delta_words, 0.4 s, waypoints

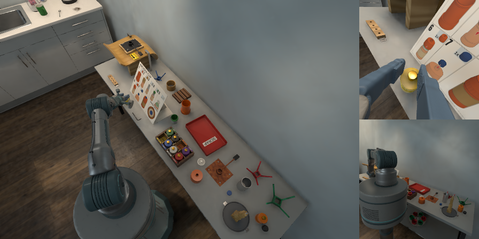R -408 1183 952, 18 61 77, 97 1 -23, 33. Base. Camera 2090, 2 85 53, 100 -2 0

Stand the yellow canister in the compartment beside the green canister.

R up 1 tipaway 0 close 33 B500500500
